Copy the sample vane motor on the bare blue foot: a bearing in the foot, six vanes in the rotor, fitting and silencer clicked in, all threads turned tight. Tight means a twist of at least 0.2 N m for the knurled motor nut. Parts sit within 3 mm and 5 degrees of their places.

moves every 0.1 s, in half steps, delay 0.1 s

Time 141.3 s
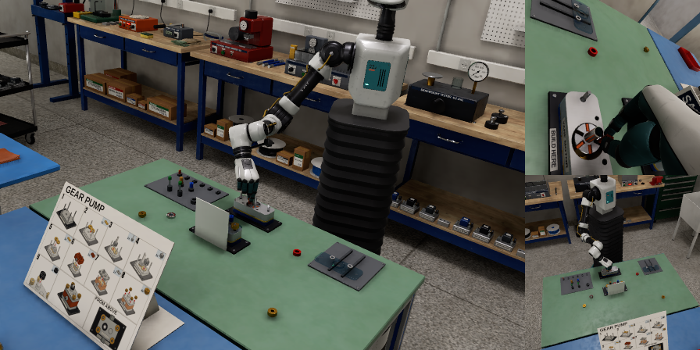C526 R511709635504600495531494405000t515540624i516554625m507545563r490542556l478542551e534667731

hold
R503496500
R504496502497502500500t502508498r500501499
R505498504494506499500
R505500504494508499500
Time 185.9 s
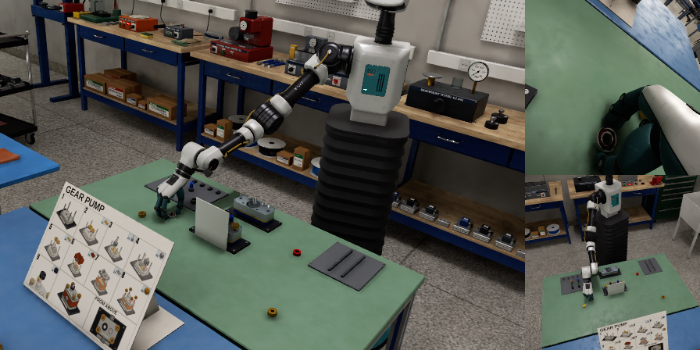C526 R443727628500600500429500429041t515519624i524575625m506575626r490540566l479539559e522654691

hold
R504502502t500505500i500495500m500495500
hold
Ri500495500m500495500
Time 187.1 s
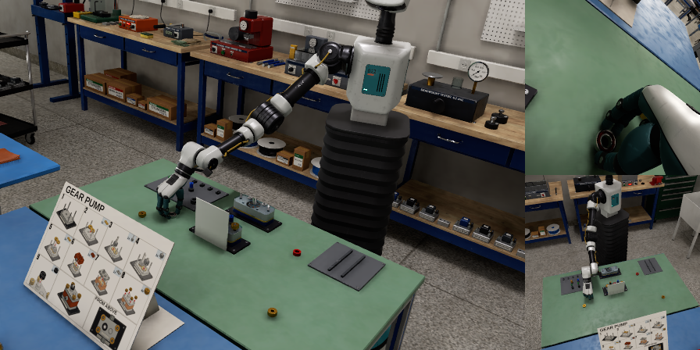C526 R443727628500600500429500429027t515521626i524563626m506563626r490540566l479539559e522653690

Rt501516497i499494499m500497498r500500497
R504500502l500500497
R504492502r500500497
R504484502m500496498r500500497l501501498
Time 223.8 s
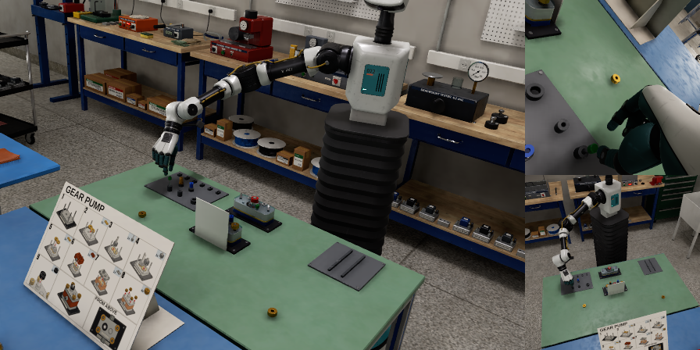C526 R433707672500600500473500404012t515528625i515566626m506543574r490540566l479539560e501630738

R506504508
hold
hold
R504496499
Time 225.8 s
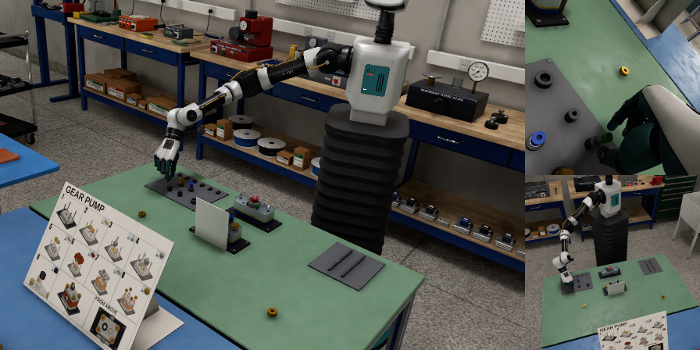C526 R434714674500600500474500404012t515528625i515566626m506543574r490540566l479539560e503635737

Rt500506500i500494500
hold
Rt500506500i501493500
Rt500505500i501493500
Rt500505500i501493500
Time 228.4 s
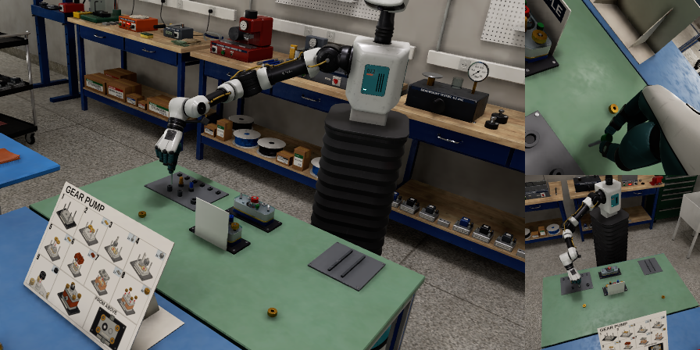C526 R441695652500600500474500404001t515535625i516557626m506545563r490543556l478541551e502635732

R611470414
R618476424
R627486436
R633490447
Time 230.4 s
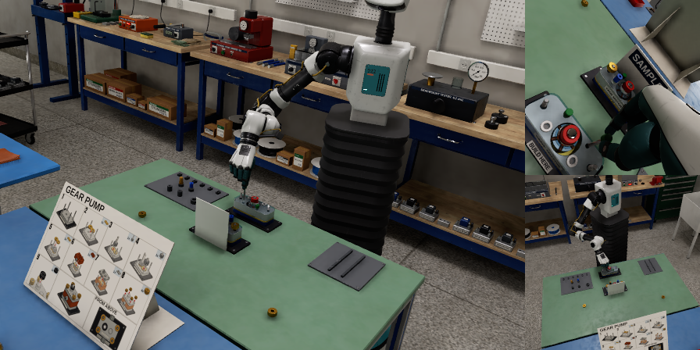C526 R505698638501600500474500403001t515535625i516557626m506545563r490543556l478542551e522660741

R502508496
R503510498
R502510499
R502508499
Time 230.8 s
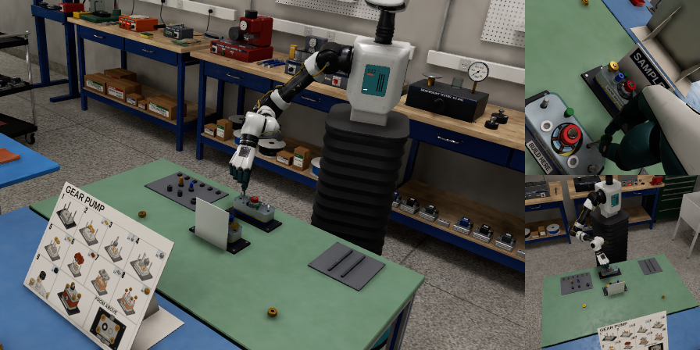C526 R505700638501600500474500403001t515535625i516557626m506545563r490543556l478542551e524661740

R503508500
R503510500
R502510499
R502510499
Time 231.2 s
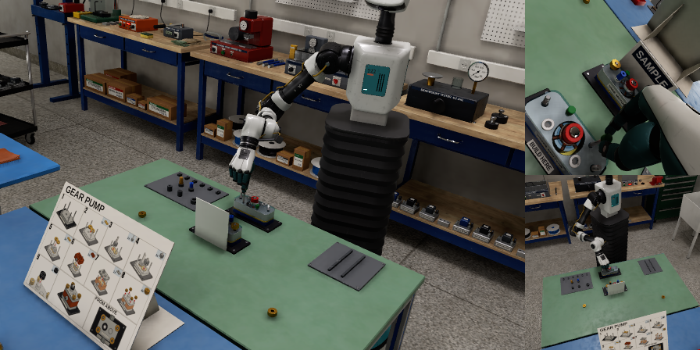C526 R505702638501600500474500403001t515535625i516557626m506545563r490543556l478542551e525663740

R502508499
R503510500
R502510499
R503510498
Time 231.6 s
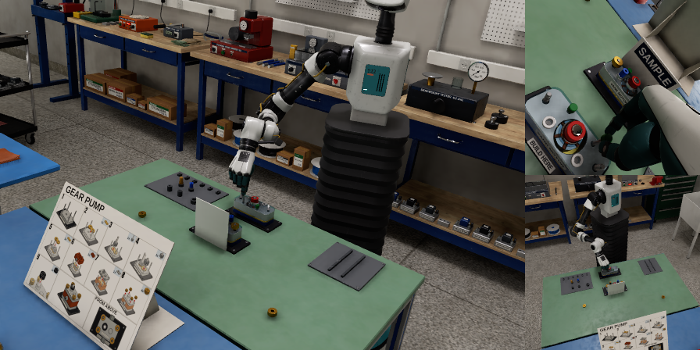C526 R505704638501600500474500403001t515535625i516557626m506545563r490543556l478542551e527664740

R502508499
R502510499
R502510499
R502510499
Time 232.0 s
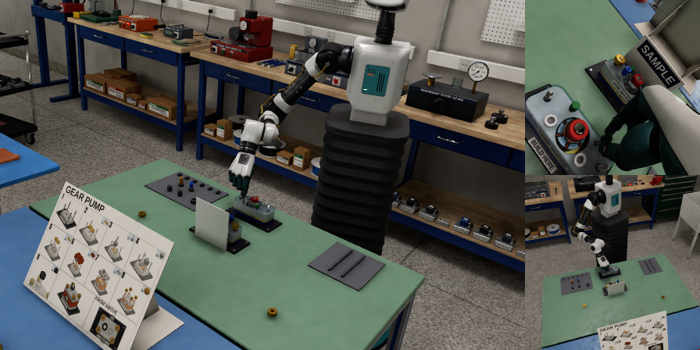C526 R505707638501600500474500403001t515535625i516557626m506545563r490543556l478542551e529665739

R502508499
R503508500
R503510500
R502510499
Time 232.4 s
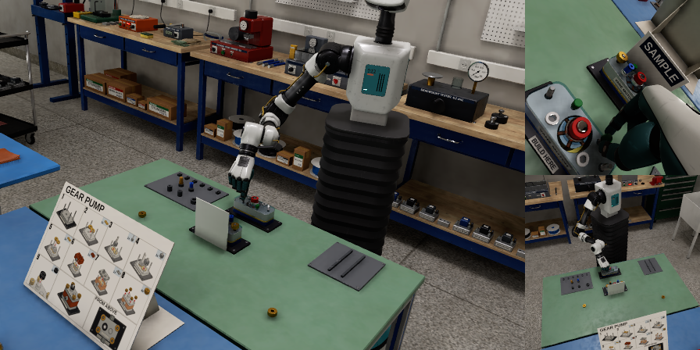C526 R505709638501600500474500403001t515535625i516557626m506545563r490543556l478542551e530666739

R502510499
R503506498
hold
hold
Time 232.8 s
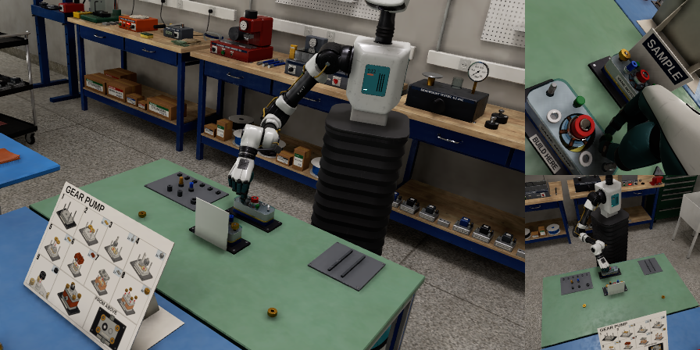C526 R505711638501600500474500403001t515535625i516557626m506545563r490543556l478542551e532667739

hold
Rt501507498i501494498
Rt499500500i500499500
Rt500498500i500502500
Rt500496500i499504500
Rt500493499i499508499m500500502r500499502l500499501
Rm500501504r500496504l501497503
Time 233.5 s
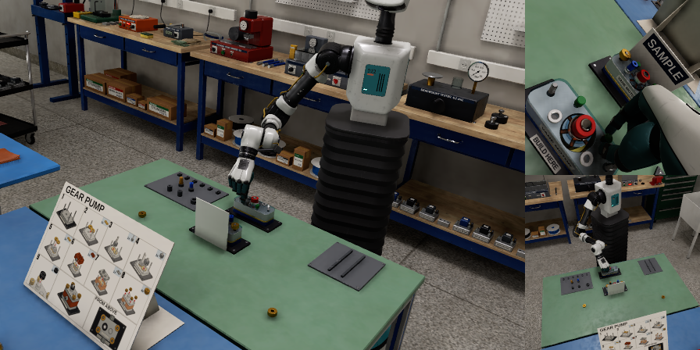C526 R505711638501600500474500403005t515532625i516559626m506545563r490543556l478542551e532668739

Rt500498500i499504500m500499504r500499505l501498506
Rm500498507r500499503l501499504
Ri500499500m500499506r500501505l500500502
Rm500501504l500500502
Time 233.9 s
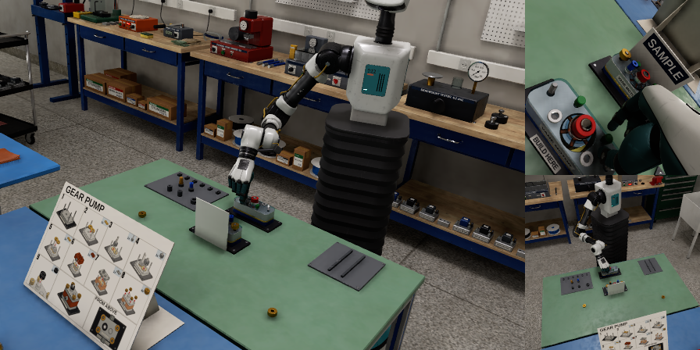C526 R505711638501600500474500403012t515528624i515566626m507544568r490541560l479540556e532668739

Rm500500502
Rm500500502r500500502
Rl500500502
Rm500500502
Rr500499501
R500498500
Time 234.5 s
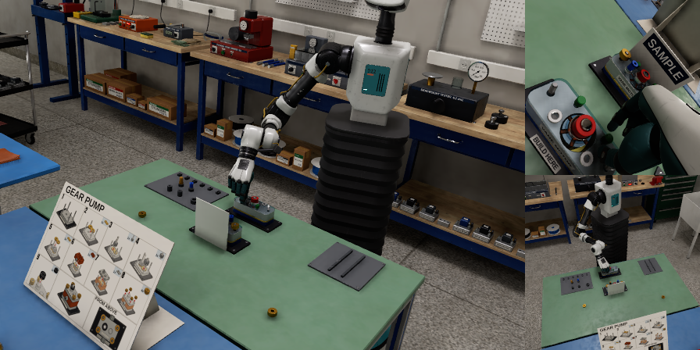C526 R505711638501600500474500403011t515528625i515565626m507544574r490541565l478540559e532668739

R499500498l501499501
hold
hold
hold
R502482499t500492500i500507500
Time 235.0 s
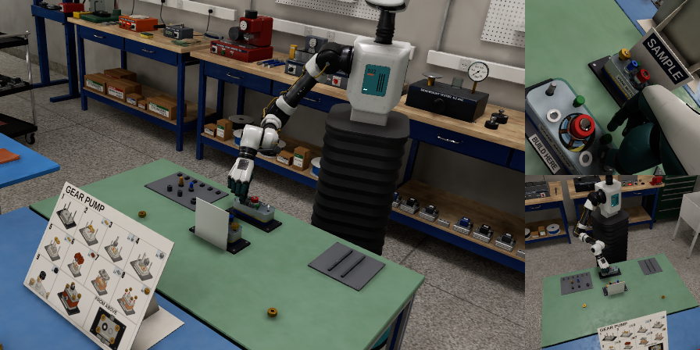C526 R504711638501600500474500403011t515528625i515565626m507544574r490540566l479539560e531668738

R502466499t500491500
R503450498
R503448498t500498500i500503500
R504462499
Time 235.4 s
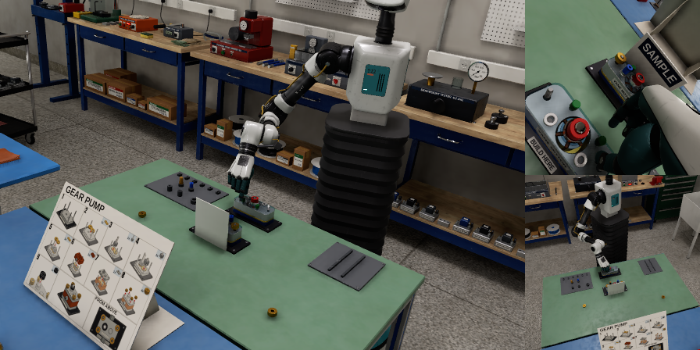C526 R504707638501600500474500403022t515521625i515571626m507544574r490540566l479539560e528665739

R502482499
hold
hold
hold
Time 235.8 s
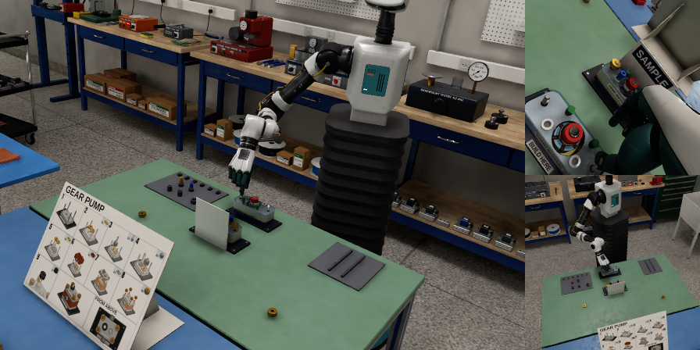C526 R505702638501600500474500403022t515521625i515573626m507544574r490540566l479539560e525663740

B500499501
B501495510
B503487527
R499498498 B505479546
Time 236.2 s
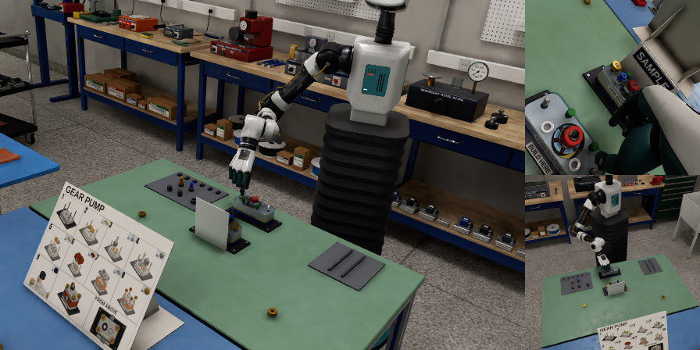C526 R505702636501600500476500403022t515521625i515573626m507544574r490540566l479539560e524663739

B507473558
B508471563
B507472560
R508496498 B506477550
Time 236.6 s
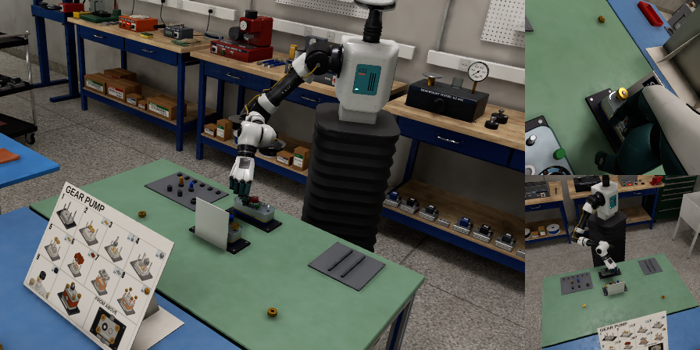C526 R507702618501600500492500400022t515521625i515573626m507544574r490540566l479539560e511662724

B504485532
hold
hold
hold
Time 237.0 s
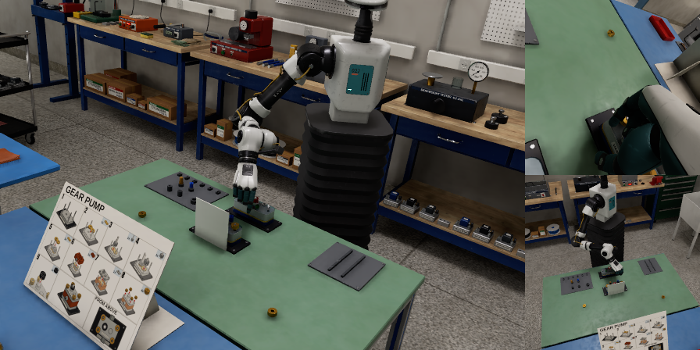C526 R510702609501600500500500400022t515521625i515573626m507544574r490540566l479539560e504663713

hold
hold
hold
hold
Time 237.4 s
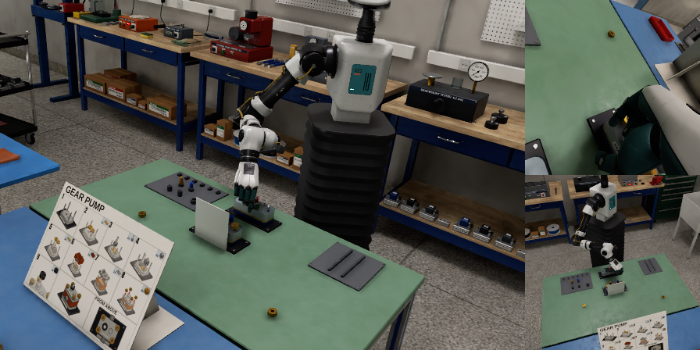C526 R510702609501600500500500400022t515521625i515573626m507544574r490540566l479539560e504663713

hold
hold
R487478488500504500500
R465458478500510500500
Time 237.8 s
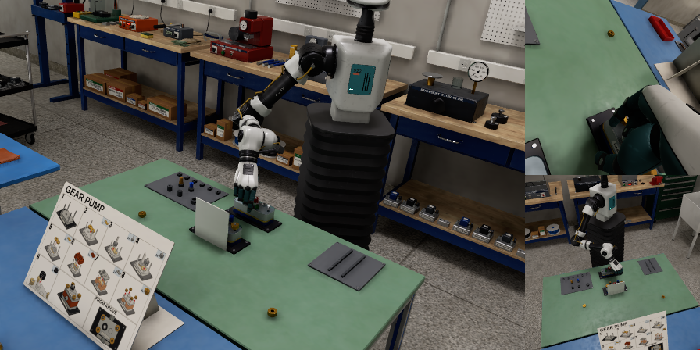C526 R510702609501600500499500400022t515521625i515573626m507544574r490540566l479539560e504663713

R430444472500516500500
R408444475500518500500
R383450483501520502500
R367458492501524502500
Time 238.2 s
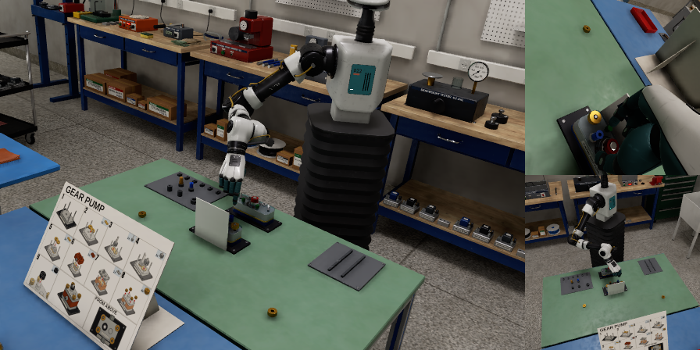C526 R496693605501600500489500401022t515521625i515573626m507544574r490540566l479539560e493652709

R359472504500524500500
R357482509498524501500
R357496515498524501500
R359506521499524503500
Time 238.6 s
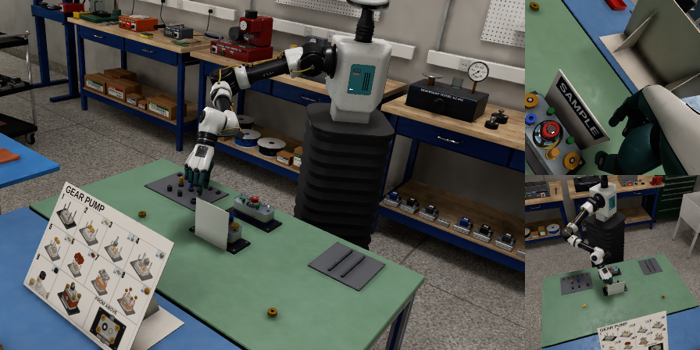C526 R468688605501600500474500403022t515521625i515573626m507544574r490540566l479539560e480628709

R360518527501524502500
R362530532501524502500
R371546538500524500500
R382562544499524503500
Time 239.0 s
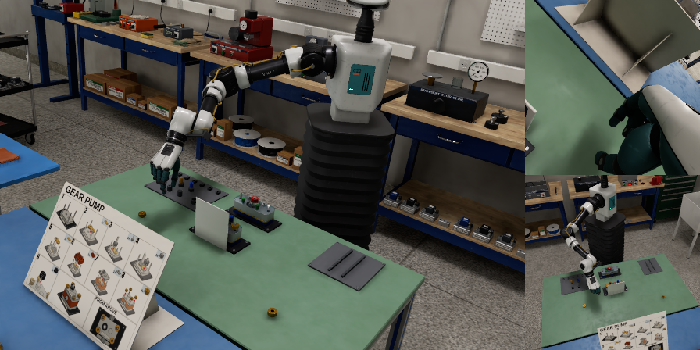C526 R440693610501600500459500409022t515521625i515573626m507544574r490540566l479539560e479627707

R399578548499524503500
R419588550501522502500
R449588545501520502500
R472580537501516502500
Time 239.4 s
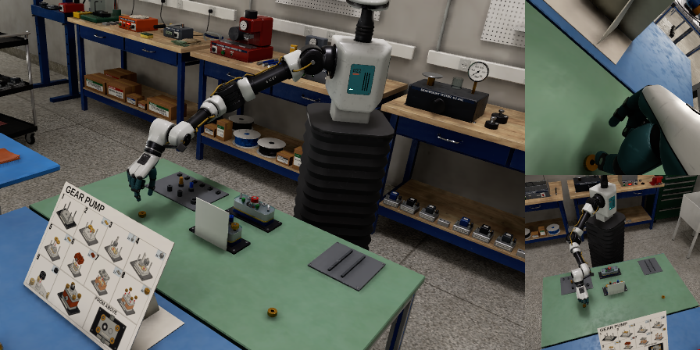C526 R421708619501600500445500416022t515521625i515573626m507544574r490540566l479539560e485639700

R490568528502512504500
R499554520501508502500
R504530509
R506510504
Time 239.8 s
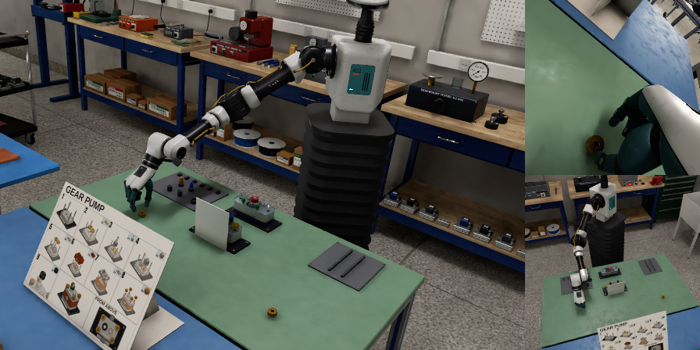C526 R417721624500600500439500421022t515521625i515573626m507544574r490540566l479539560e491646693

hold
hold
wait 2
R505494502
R508492503
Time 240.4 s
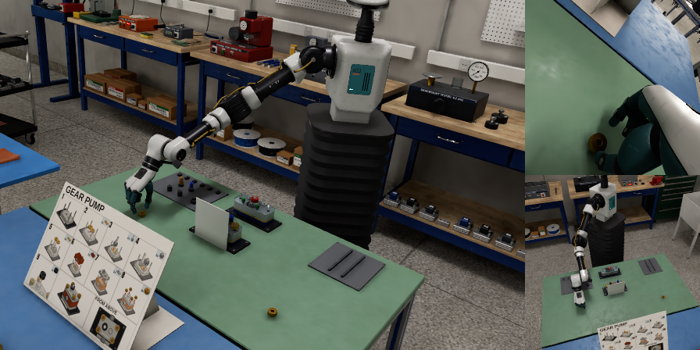C526 R418721624500600500439500421022t515521625i515573626m507544574r490540566l479539560e491647692

hold
R508492503
hold
hold
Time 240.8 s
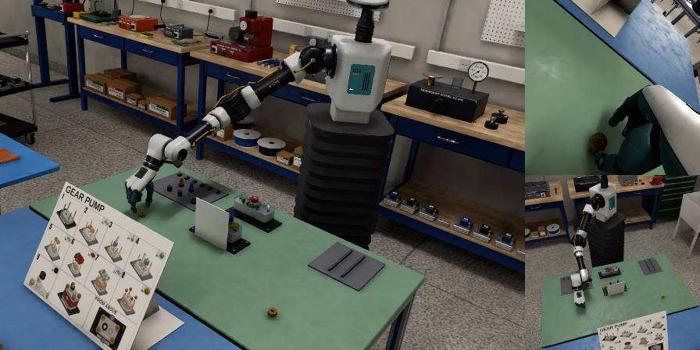C526 R418721624500600500439500421022t515521625i515573626m507544574r490540566l479539560e491647693

hold
R508502503
R510510504
R510520504
R508520503
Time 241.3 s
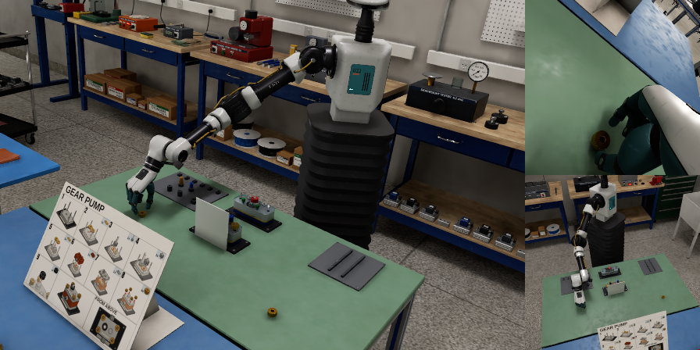C526 R419723624500600500439500421022t515521625i515573626m507544574r490540566l479539560e491647694

R505516502
R505508502
hold
R505496502
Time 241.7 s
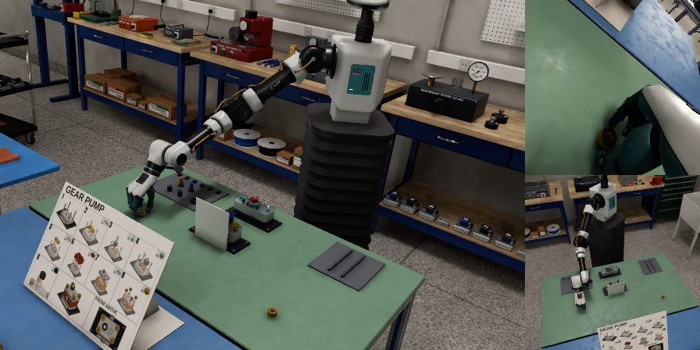C526 R419726624500600500439500421022t515521625i515573626m507544574r490540566l479539560e493648690

hold
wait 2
Rt500507500i500494500
hold
Rt500507500i500494500
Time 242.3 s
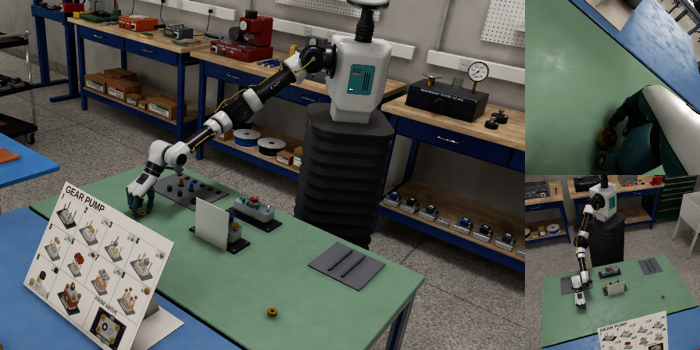C526 R419727625500600500439500421021t515522625i515572626m507544574r490540566l479539560e494649689

Rt500506500i500494500
Rt500505500i500494500
Rt500502499i500497499
Rt500506498i501494498m500500499r500500499l500501499
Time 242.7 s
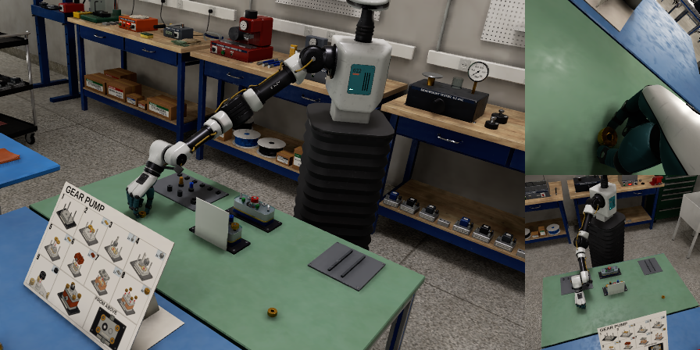C526 R419727624500600500439500421011t515528625i515566626m507544574r490540566l479539560e494649689

Rt501510497i502490497m500500497r500500497l500500497
Rt501513497i502489497l501500497
Rt501512497m500500497r500500497l501500497
R505488502t501512497i501488497m500500497r500500497l501501497
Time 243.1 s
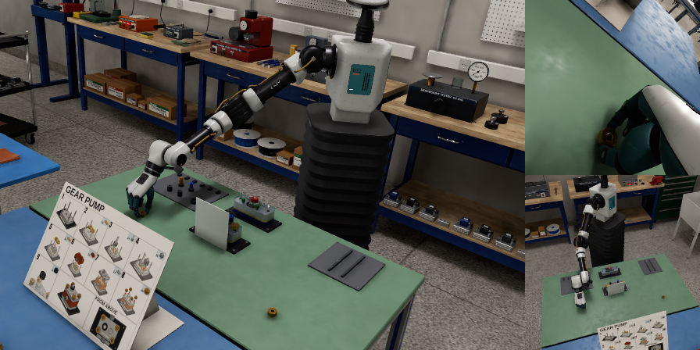C526 R419727625500600500439500421010t515529624i516565625m507544572r490540564l479539557e494649689

R505480502m500500497r500500497
R505472502m500500497r500500497l500500498
R505470502m500500497r500500497l500500498
R505476502
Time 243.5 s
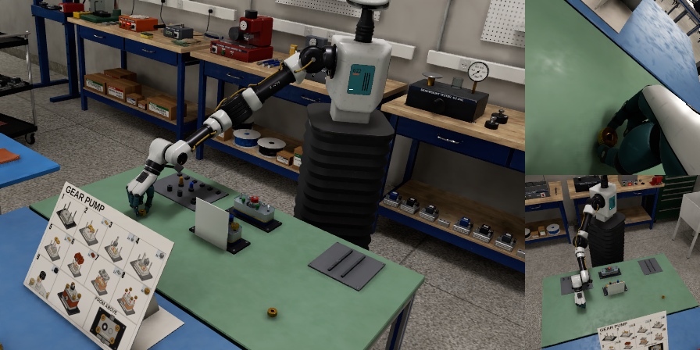C526 R419725624500600500439500421010t515529625i515565626m507544569r491540560l479540554e492648692

R505484502m500500497r500501498l500501498
hold
Rm500500497r499501499
hold
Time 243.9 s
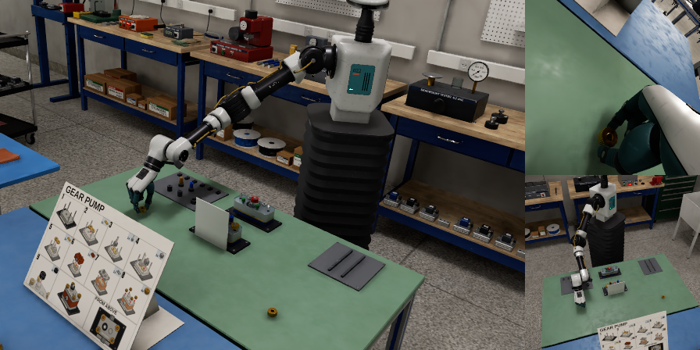C526 R419722625500600500439500421010t515529625i515565626m507544565r491541558l479540552e491647695

R504490500m500501498r499501499l500501499
R506470493500498500500
R510442481500494500500
R521418457500484500500r500502499
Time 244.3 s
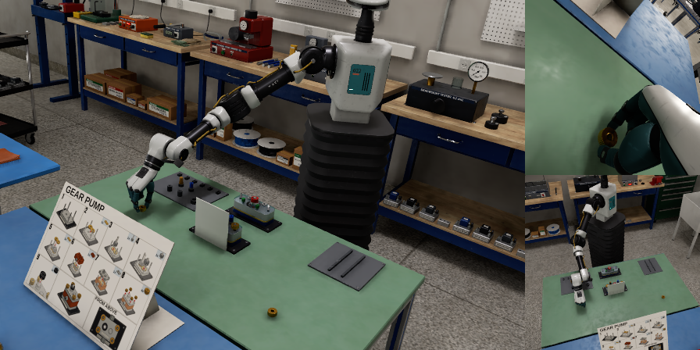C526 R419719623500600500440500420011t515529625i515565626m507545563r490542557l478542551e491647695

R537404437500476500500
R563402427500470500500
R588406430500468500500
R614416441500466500500
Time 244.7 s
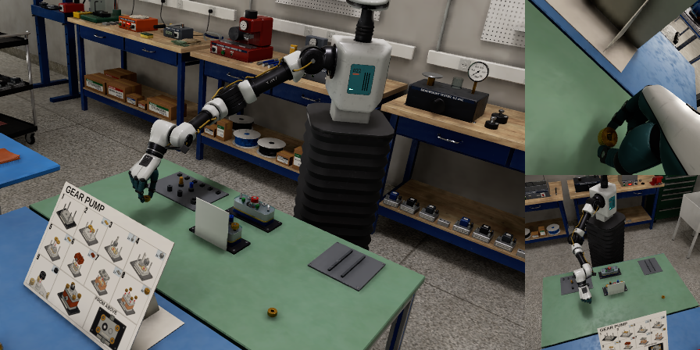C526 R427703612500600500453500412011t515529625i515565626m507545563r490543556l478542551e487641697

R628430454500466500500
R642444468500466500500
R648454476499466498500
R652466486499466498500
